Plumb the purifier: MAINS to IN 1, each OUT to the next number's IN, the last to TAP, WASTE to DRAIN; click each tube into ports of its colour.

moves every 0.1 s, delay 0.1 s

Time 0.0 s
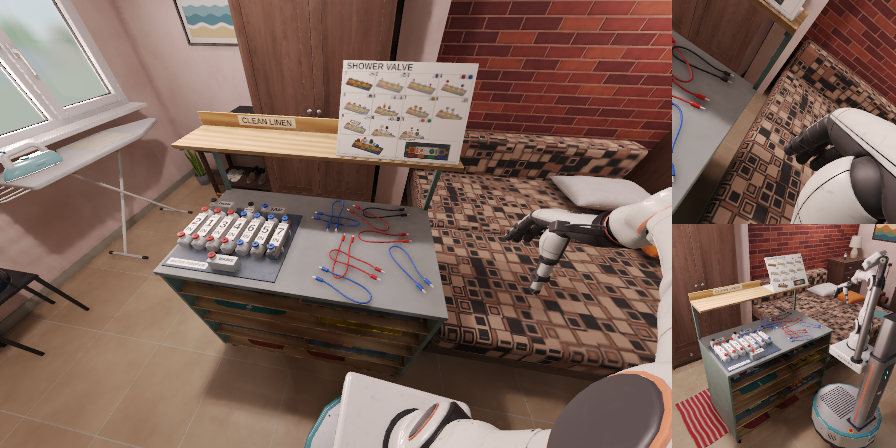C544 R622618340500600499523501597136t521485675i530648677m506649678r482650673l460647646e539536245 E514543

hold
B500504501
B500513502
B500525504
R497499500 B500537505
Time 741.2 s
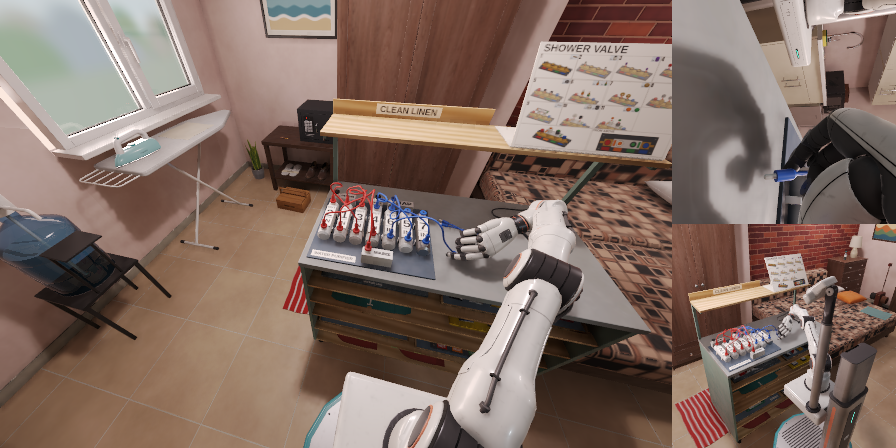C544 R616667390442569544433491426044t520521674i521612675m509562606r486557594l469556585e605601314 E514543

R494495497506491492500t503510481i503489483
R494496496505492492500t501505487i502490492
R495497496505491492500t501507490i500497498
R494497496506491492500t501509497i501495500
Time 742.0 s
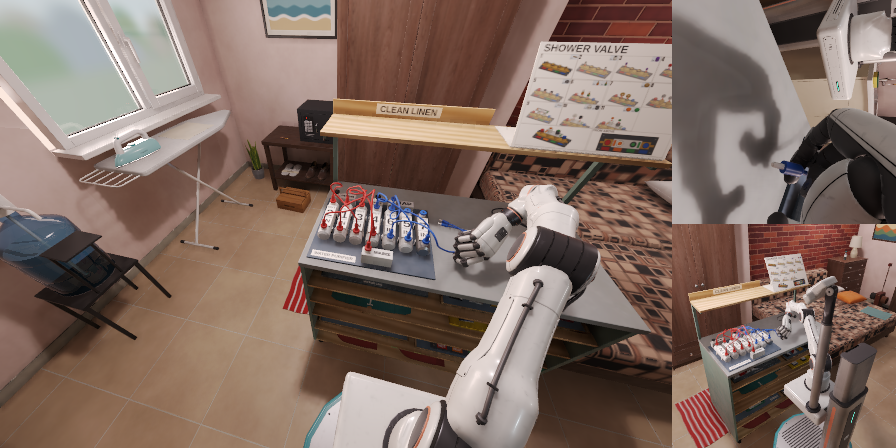C544 R612665387448574542457520412016t524538655i525590655m509561602r486557591l470556582e594580312 E514543

R497499494505491491500t501509497i501491498m500500495r500500496l501501496
R497499494505492492500t500498502i498508503m500500504r500500503l500500503
R496499495503495495500t500495503i498512504m500502506r500500503l500498504
R498500495501498498500i498513504
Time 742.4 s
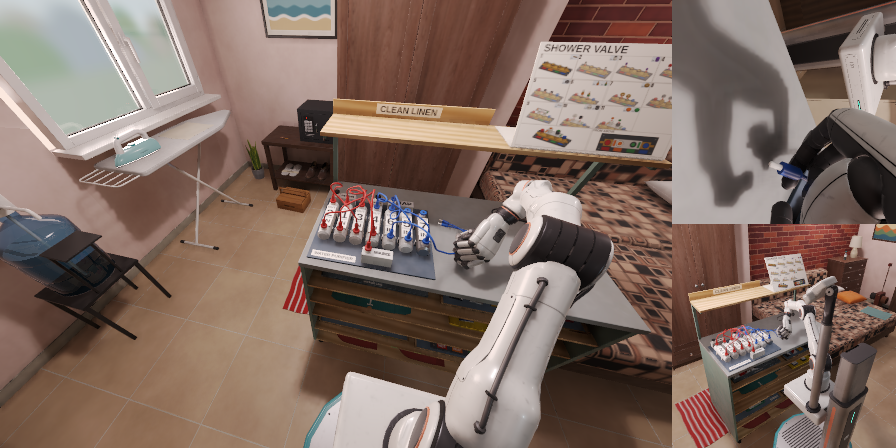C544 R611666385451576542470530410013t524542654i524592656m509561603r486557592l470556583e590573309 E514543

R499500496500499499500m500501503r500500502l500500502
hold
Ri500497499
Ri501496498
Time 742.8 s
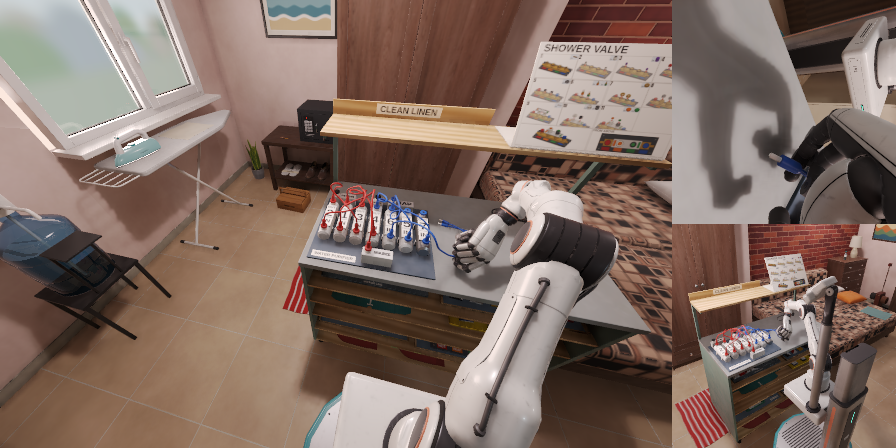C544 R611666384451577542471531409018t524540654i524597658m509562605r486557594l470556585e589572309 E514543

Ri501495498
R499498496500501501500
R496498491501503501500
R494497485501505501500i500498500
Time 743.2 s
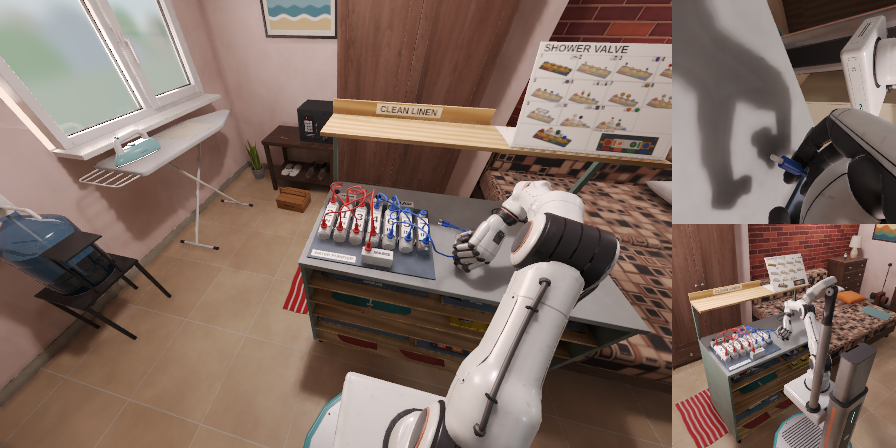C544 R611666383451576542469530410016t524540655i525593656m509562605r486557594l470556585e589571308 E514543

R492496480501506502500
R490496475501507504500
R488496472501508504500
R487496471501509504500
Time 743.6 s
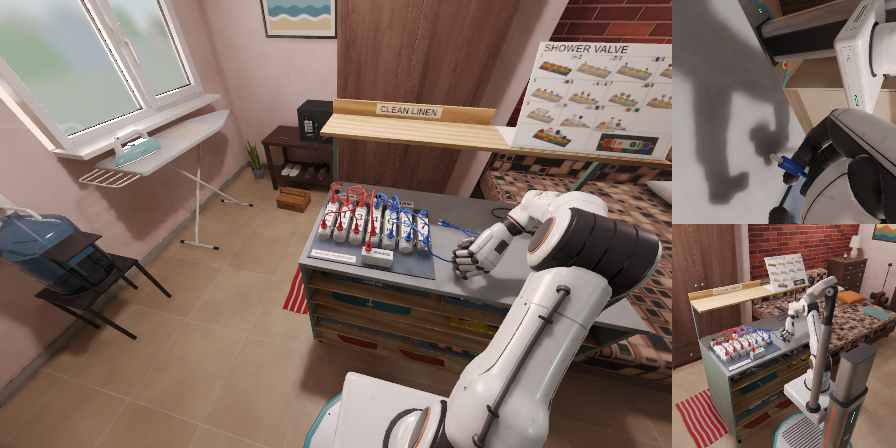C544 R606664373453573550458531415015t524541655i525592656m509562605r486557594l470556585e586560298 E514543

R486496471501509504500i499500500
R485497472501509504500i500501500
R483498474501509503500
R481499474501510503500
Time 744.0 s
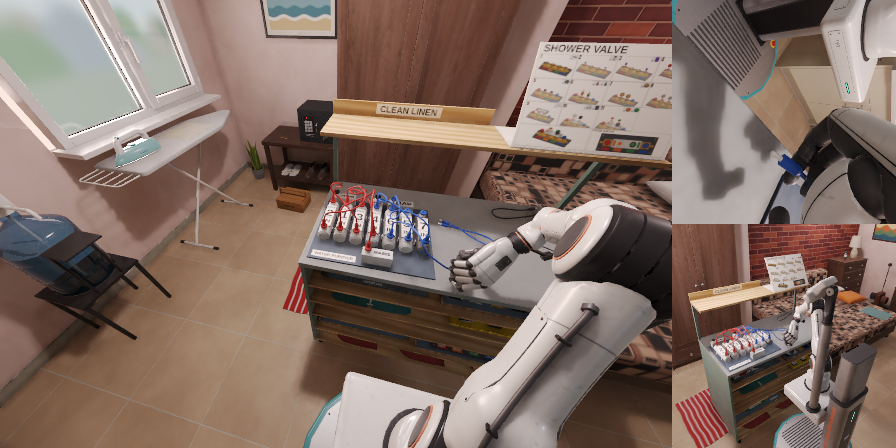C544 R600663362458569558444531423015t524541655i524593656m509562605r486557594l470556585e581551288 E514543

R480499474501510503500
R480500475500510503500
R479501476500509503500
R478502478501509504500
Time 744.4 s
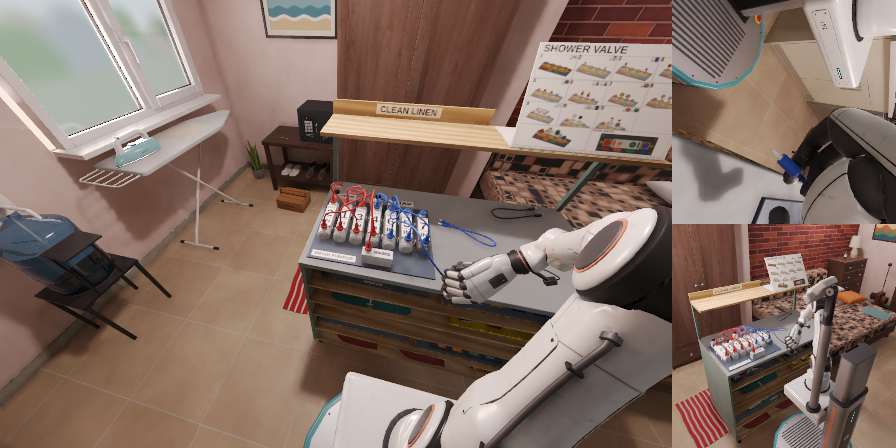C544 R593663354464567565433530432015t524541655i525593656m509562606r486557594l470556585e576545280 E514543

R477504480502509505500
R475507482502508505500
R474509485502506505500
R473511488502506506500
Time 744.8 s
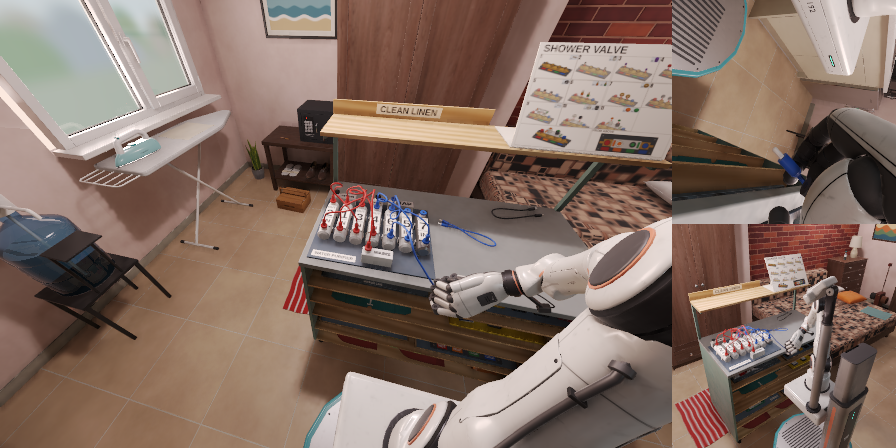C544 R583666346469563572422527443016t524540655i525593656m509562606r486557594l470556585e570541272 E514543

R473512489502506506500
R473512491502506506500
R473513493503506506500
R473515496503505507500
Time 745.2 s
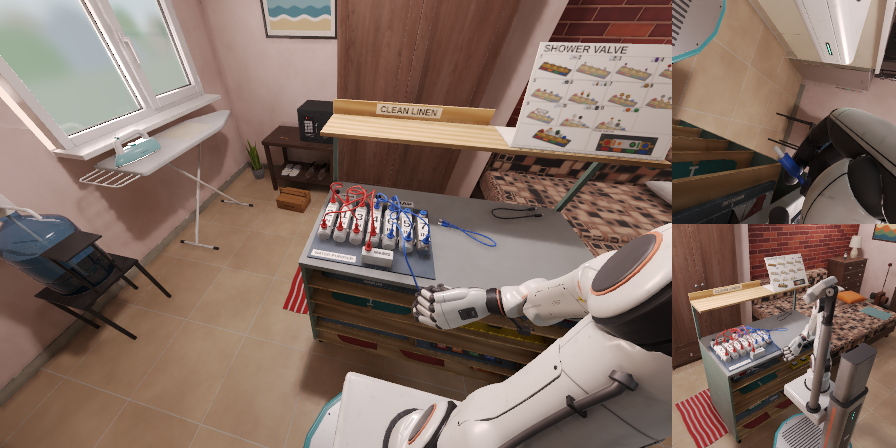C544 R569671342472557577414521453016t524540655i525593656m509562606r486557594l470556585e569540270 E514543

R474516499504503507500
R475517503504502507500
R475518505504501507500
R478517505504501506500
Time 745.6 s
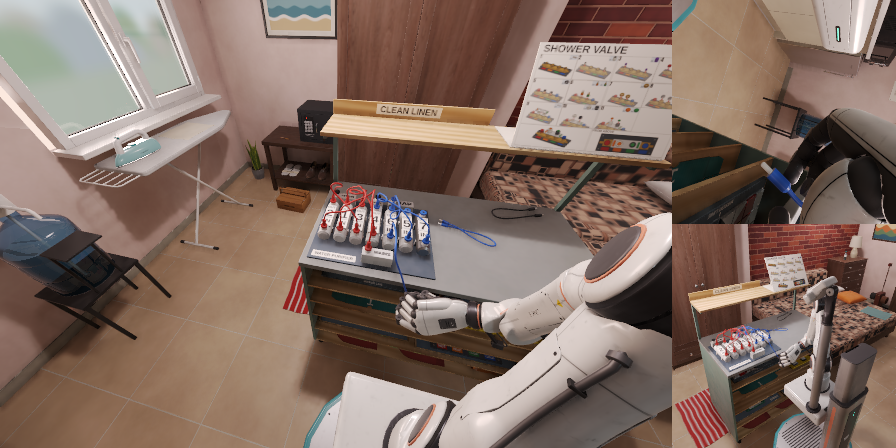C544 R558678343470549582410515458016t524540655i525593656m509562606r486557594l470556585e574544277 E514543

R482514504503501505500
R485511503502501504500
R489508503502500503500
R493505502502500502500
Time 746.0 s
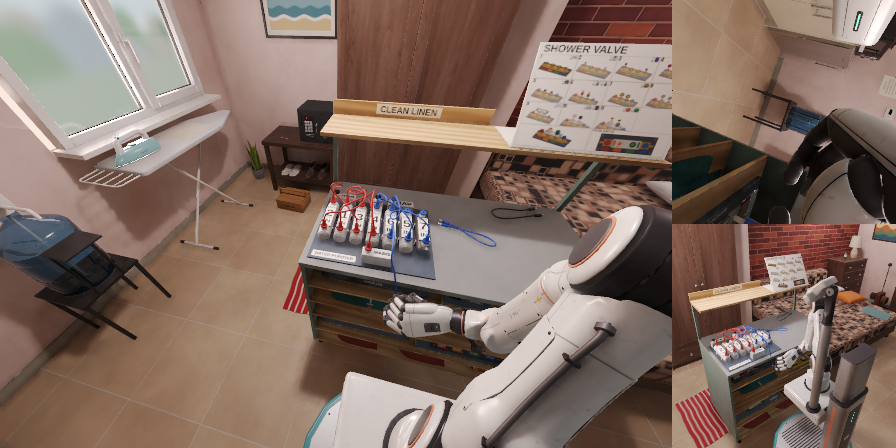C544 R551683345468544584409511460016t524540655i525593656m509562606r486557594l470556585e579548284 E514543

hold
hold
hold
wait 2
R500500500
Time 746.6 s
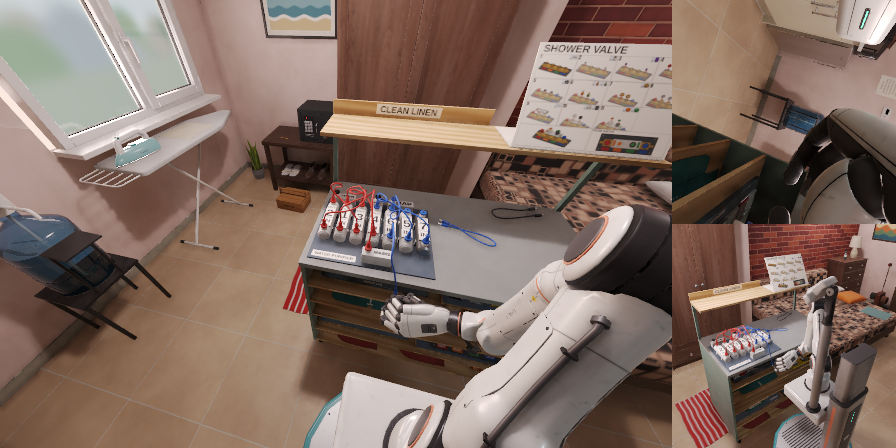C544 R551684345468543584409510460016t524540655i525593656m509562606r486557594l470556585e580549285 E514543

hold
R500500500
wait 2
R503502503499502504500t500503500i500497500
R506504507499504508500t500503499i500498499m500500499r500500499l500500499
R507504509499505510500t500502500i500498500m499500500r499500500l501500500
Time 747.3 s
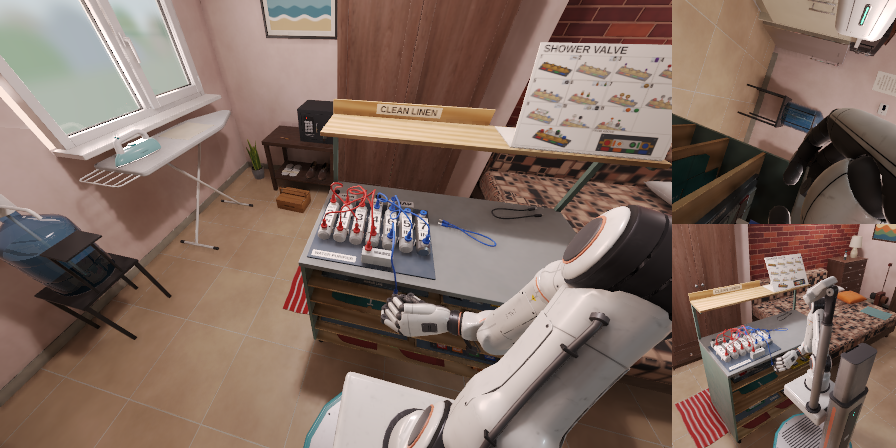C544 R552685347468543585407505463013t524543654i525591656m509562605r486557594l470556585e583552288 E514543

R507504509500505510500t500501499i500498499l500500499
R507504508500504509500t501505498i501494498m500500496r500501497l500500497
R507505508500505509500t500499500i500499500m500500501r500501500l501500500
R507504509499505510500t500503499i500497499m500500499r500501499l501500499
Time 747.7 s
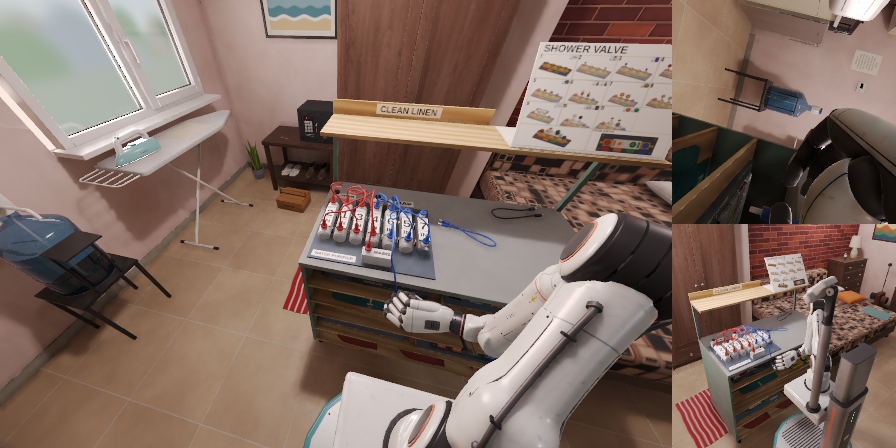C544 R555686351468539586406492468008t525545653i525588655m509562603r486557592l469556583e589557292 E514543

R506504508499504509500t499498502i499502502m500500503r500500502l500500502
R504502504500503505500l500500501
hold
Rt500499500
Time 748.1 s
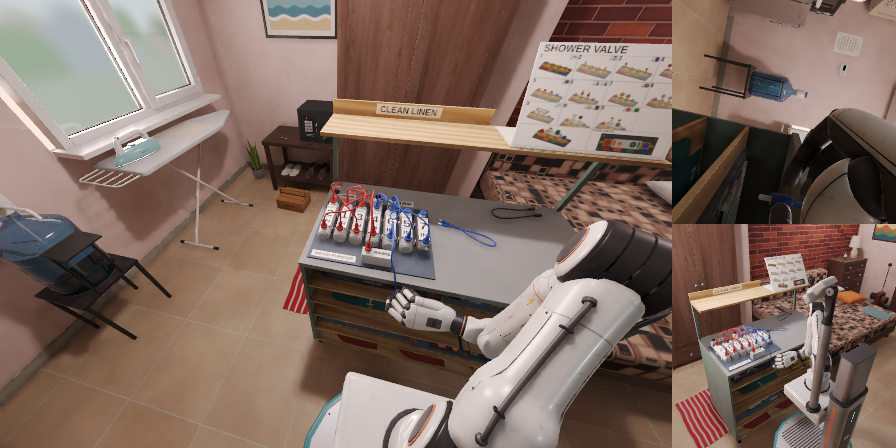C544 R557688353468537587405482473010t524544655i525590657m509562605r486557594l470556584e595564295 E514543

hold
R499500501
R496498505501500499500
R493497509501500497500
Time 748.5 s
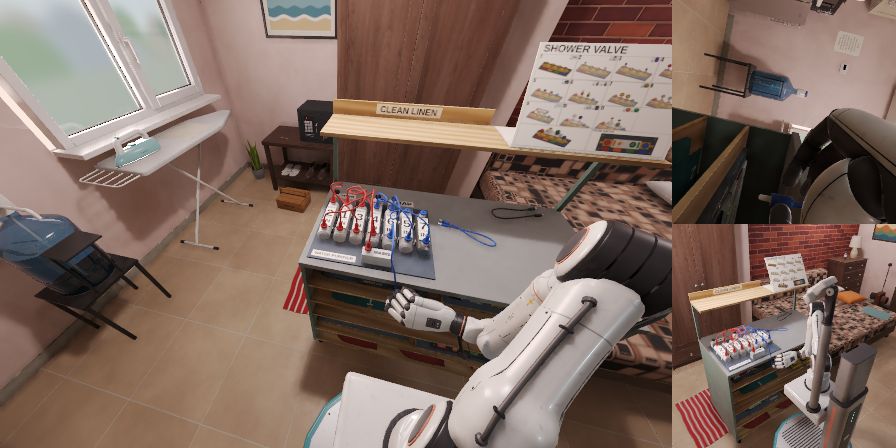C544 R556688355469536588405483473011t524544654i525590657m509562605r486557594l470556584e594564296 E514543

R493498511
R495499510
R498499506
hold
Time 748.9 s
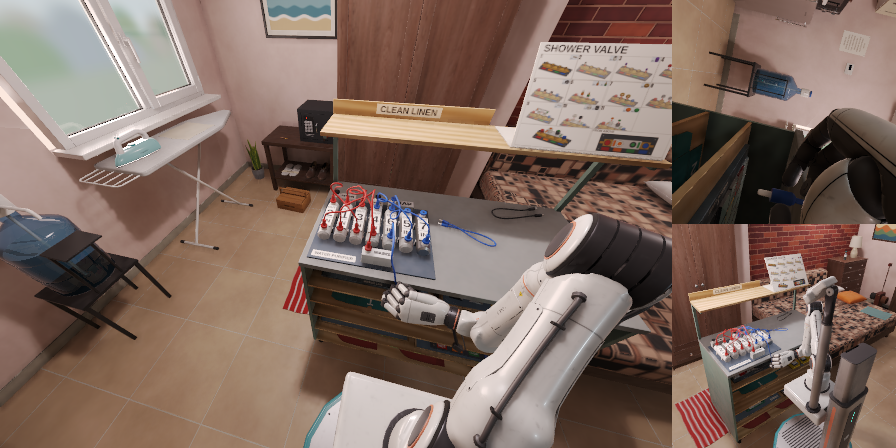C544 R554687359470537588405485473011t524544654i525590657m509562605r486557594l470556584e591563298 E514543

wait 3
Rt500503500i500496499
Rt500505500i501494499
hold
Rt500503500i500495500
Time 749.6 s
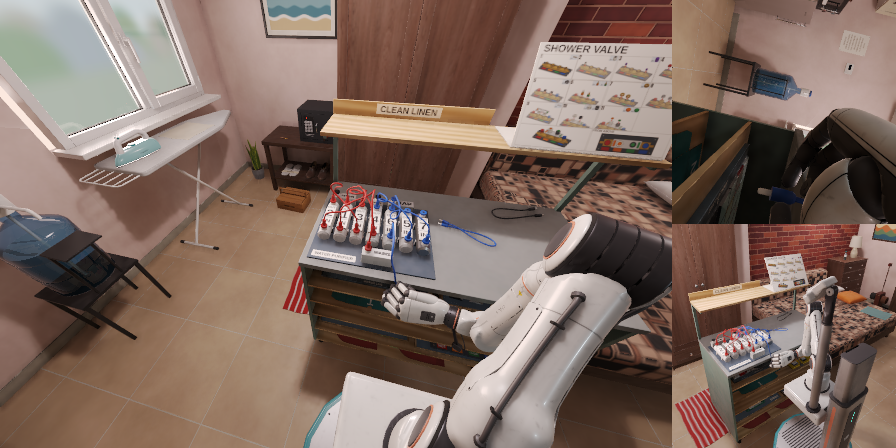C544 R554687359470537588405485473005t524547654i525586656m509562605r486557594l470556584e591563298 E514543

Rt500502500i500495500
Rt500502500
Rt500498500i500499500
Rt501502498i501497498m500500499r500500499l500500499
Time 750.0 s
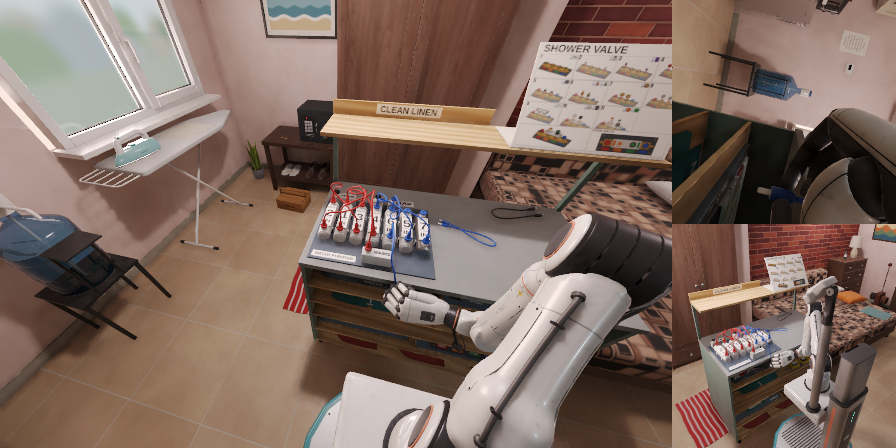C544 R554687359469537588405485473001t524549655i525582657m509562605r486557594l470556584e591563298 E514543

Rt501506497i501493496m500500495r500500496l501500496
Rt501510496i501491495
Ri501492496m500500495r500500496l501501496
Rt501510497i502491497m500500495r500500496l501501496
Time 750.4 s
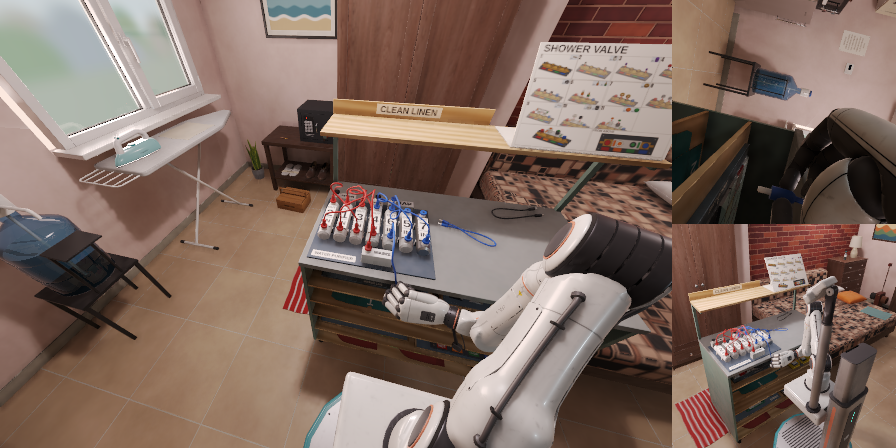C544 R554687359469537588405485473000t525550654i526580655m509562601r486557590l470556581e591563298 E514543

Rr500500496
Rm500500496r500501496l500501497
Rt501509496m500500496r500501496l500501497
R500499499t501512494i501488494m500500496r500501496l500501497
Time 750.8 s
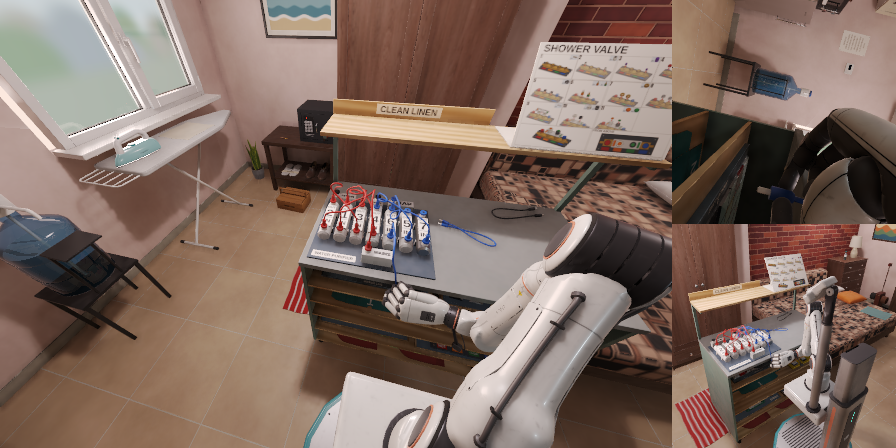C544 R554687359469537588405485473000t525550654i527580657m509562596r486557586l470557577e591563298 E514543

R503499492501499498500t502520490i503481489m500501497r499501497
R506497484501497496500t503525486i504477485m500501497r499502498l500501498
R510492477501496495500t504526486i505476485m500501498r499502498
R512486473501496493500m500501498
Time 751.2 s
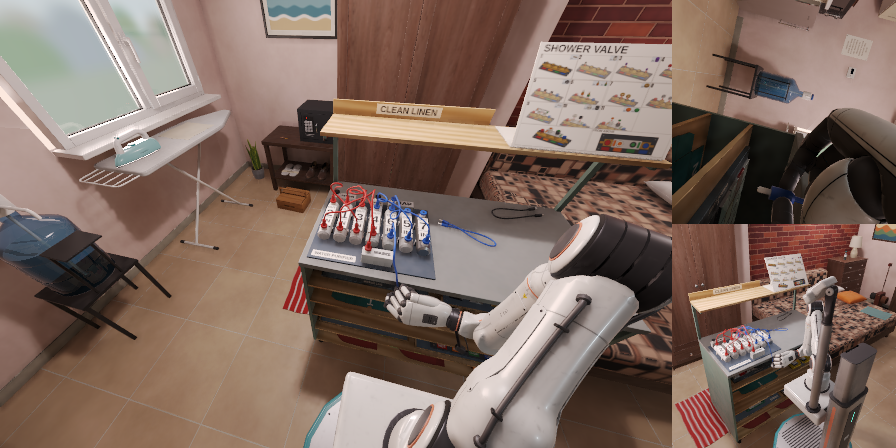C544 R556686354468537587405489471000t524551654i527579656m509563591r486559581l469558574e592560293 E514543

R514474472500495491500r500502498l500501499
R515463474498495490500m500501499
R516457481498496489500
R516454489498498490500
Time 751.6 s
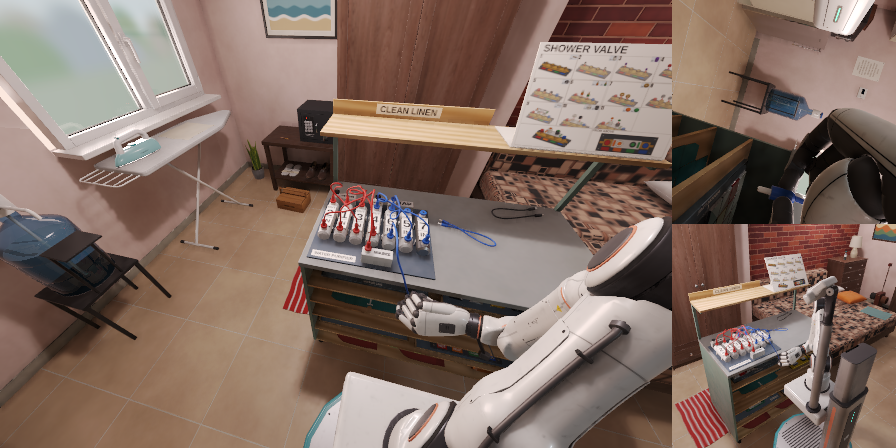C544 R562674343468542585406501465000t524551654i526579656m509564589r486561580l469560572e579545275 E514543

R518451496498498491500
R519448501498499491500
R520447506499499491500
R519447509499499491500
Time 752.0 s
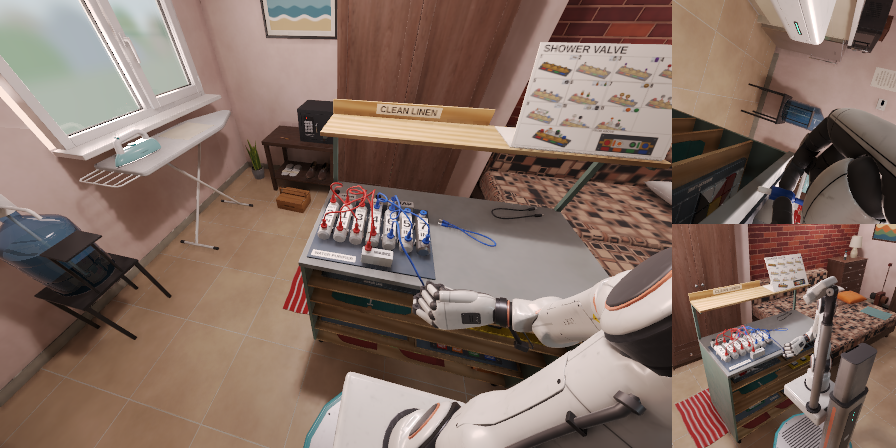C544 R570657341473548584408512463000t524551654i526579656m509564589r486561580l469560572e563538263 E514543

R518449515499499493500
R517452523499500496500
R516454531499500498500
R514457536499500499500
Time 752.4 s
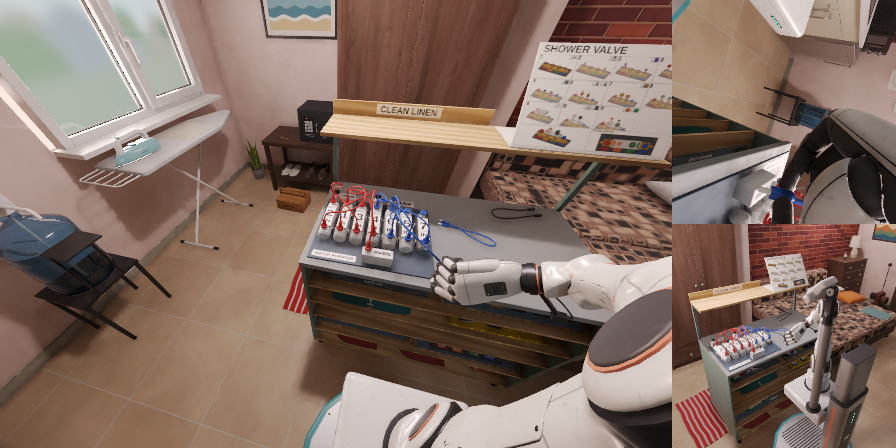C544 R578635347478553582410521462000t524551654i526579656m509564589r486561580l469560572e552536255 E514543

R513459538
R513461539500501499500
R514465541500501500500
R515470545500501501500
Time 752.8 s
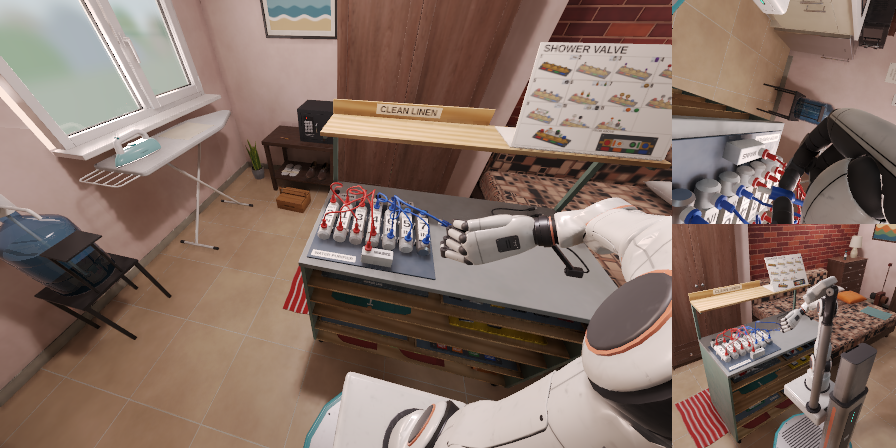C544 R585616365479556580410522462000t524551654i526579656m509564589r486561580l469560572e557537261 E514543

R518481548499500502500
R520492550499500503500
R522502551500500504500
R522508551501500505500
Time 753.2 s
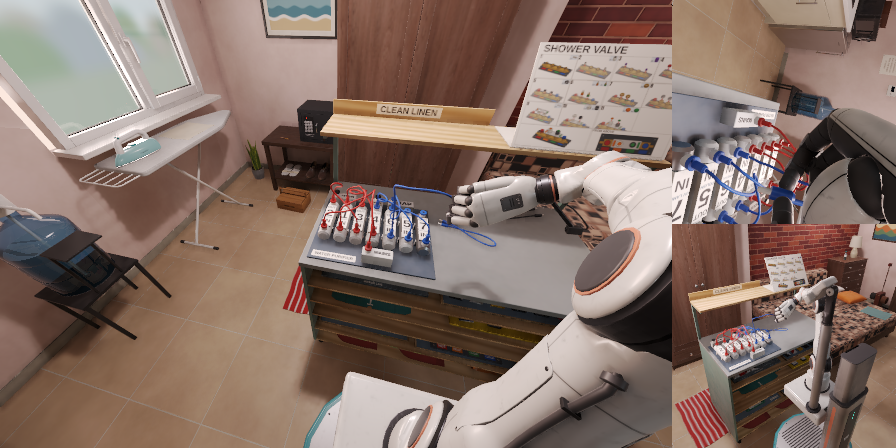C544 R592610383477558578410518460000t524551654i526579656m509564589r486561580l469560572e567541273 E514543

R520513550501500505500
R517518549500500505500
R512526546501499506500
R507534541503498508500
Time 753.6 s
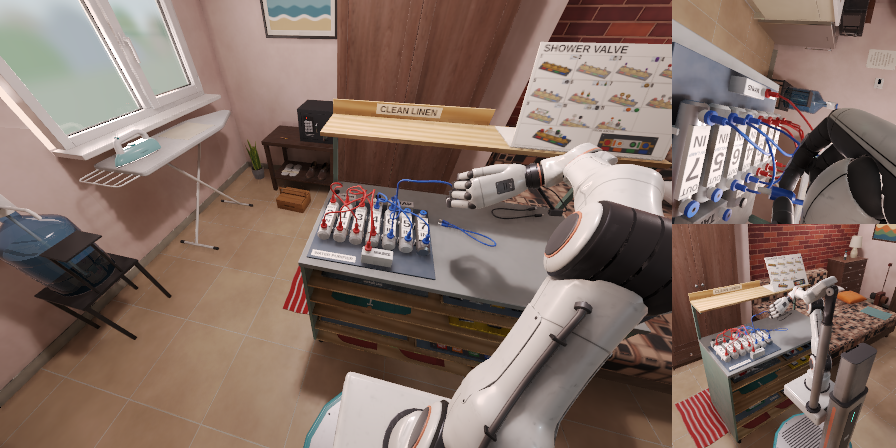C544 R600617407471558576410509458000t524551654i526579656m509564589r486561580l469560572e585559298 E514543

R501540537504497509500
R497541534503496509500
R488539532503495508500
R475534529504494506500
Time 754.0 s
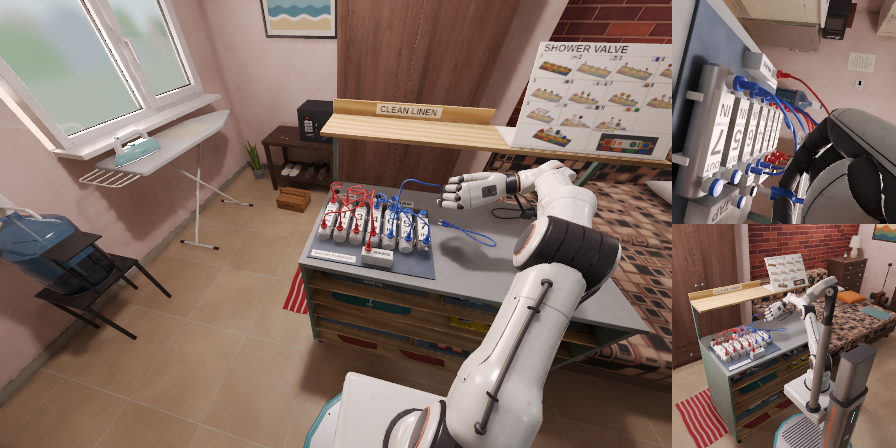C544 R600634423458552574412498452000t524551654i526579656m509564589r486561580l469560572e594582314 E514543

R465525524505494505500
R462518519505494504500
R465511513503495503500
R471506507502496503500
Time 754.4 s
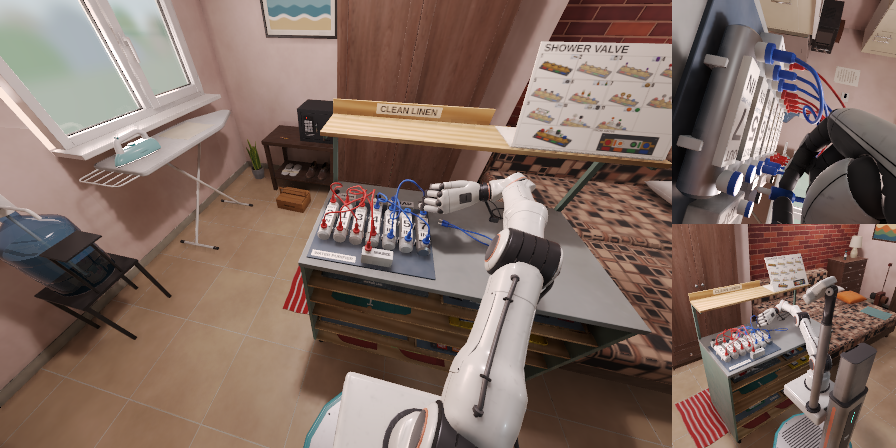C544 R587643432449546572417495444000t524551654i526579656m509564589r486561580l469560572e592592320 E514543

R477504503502496502500
R482503502501497502500
R488501501501498502500
hold
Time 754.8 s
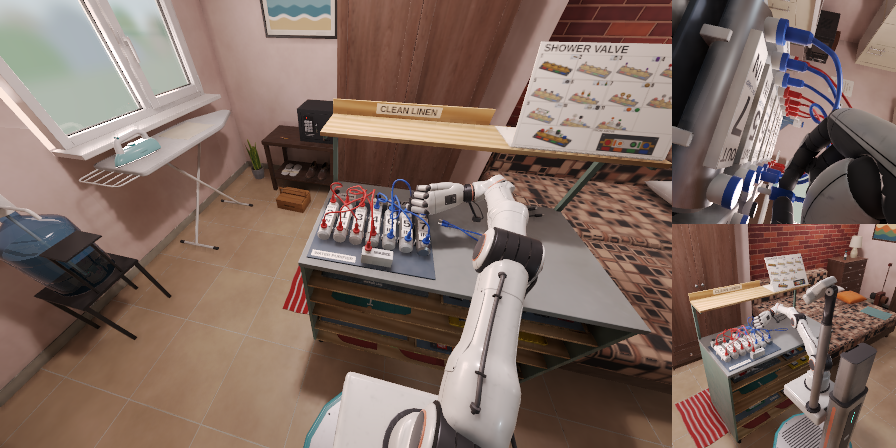C544 R576645435443542570421493439000t524551654i526579656m509564589r486561580l469560572e588594324 E514543

R499500498
hold
hold
hold
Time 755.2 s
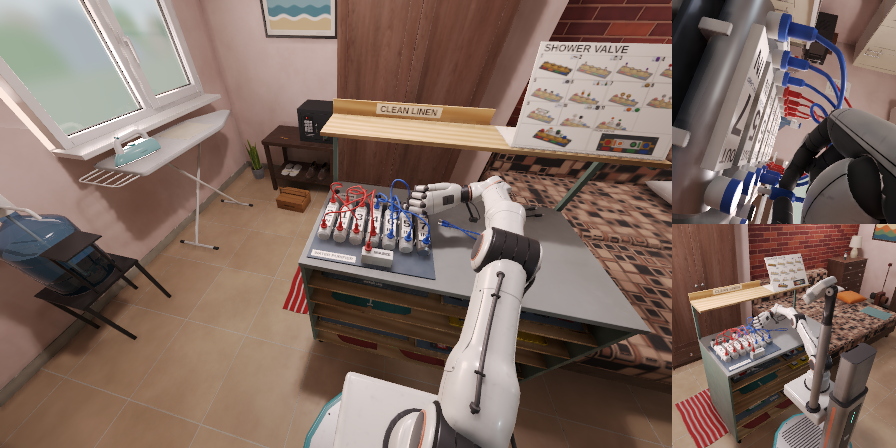C544 R575645434442542570421493439000t524551654i526579656m509564589r486561580l469560572e588594324 E514543

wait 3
R497500500497500503500
R495501501495500505500
R497503500497500504500
R499503499
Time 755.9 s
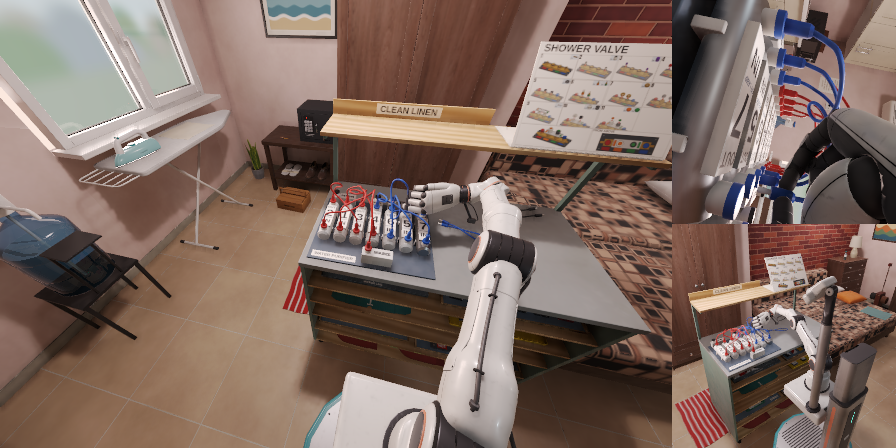C544 R574646435440542568422487439000t524551654i526579656m509564589r486561580l469560572e588597325 E514543

R500504498
R500504499
R501503499
hold
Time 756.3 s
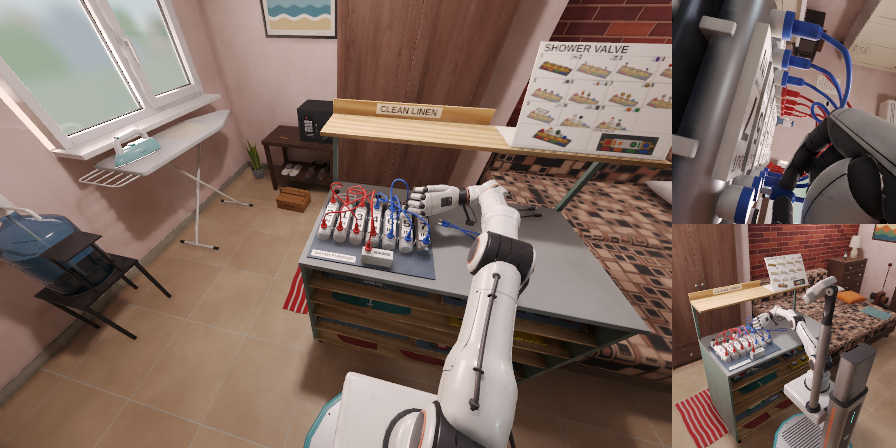C544 R574648435440541568422486439000t524552654i526579656m509564589r486561580l469560572e589598325 E514543

R501501498
R501501498
R502501497
hold
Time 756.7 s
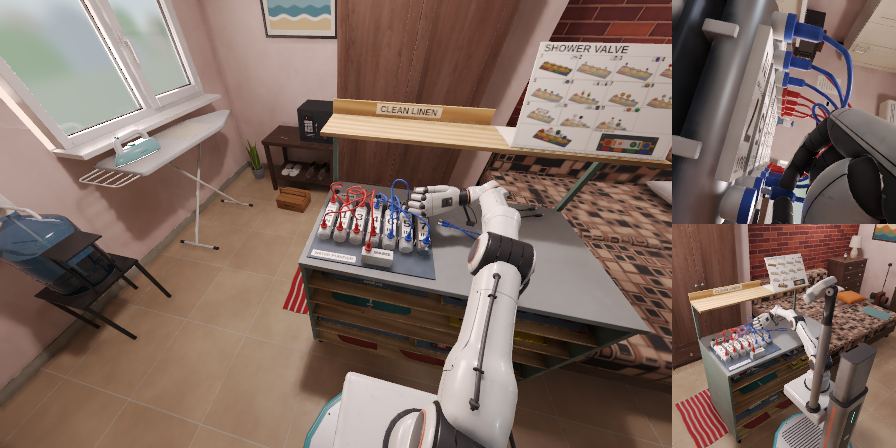C544 R575648434440541568422486439000t524552654i526579656m509564589r486561580l469560572e589599325 E514543

R502501498
hold
hold
hold
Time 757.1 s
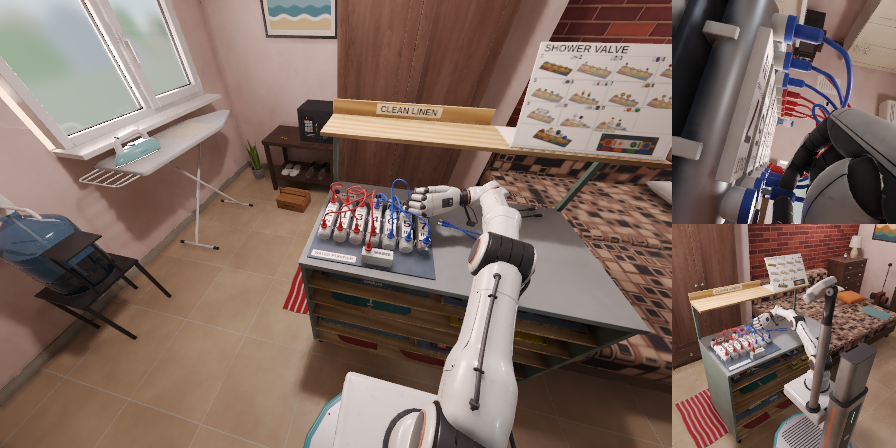C544 R575648434440541568422486439000t524552654i526580656m509564589r486561580l469560572e589599325 E514543

R501502498t504523488i505477487
R501503497t503521489i504479488
R502503497i504480488
Rt504520490i504480489
Rt504519490
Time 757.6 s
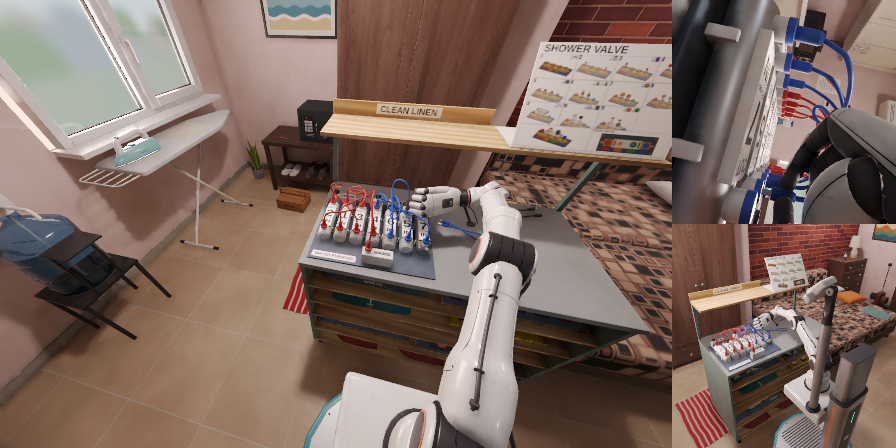C544 R575649434440541568422486439000t523552654i527580657m509564589r486561580l469560572e589598325 E514543

Ri503481489
Ri504480488
R500502498t504520490
hold
R499503499500500501500
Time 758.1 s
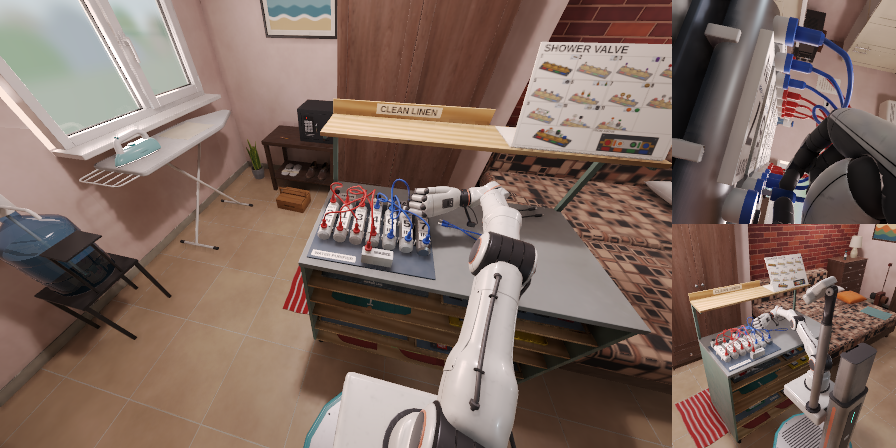C544 R575649434440541568422486439000t523552654i526580657m509564589r486561580l469560572e589598325 E514543

R500503499500500502500
R501504498500500503500
R501504498500500503500
R501504499500500502500
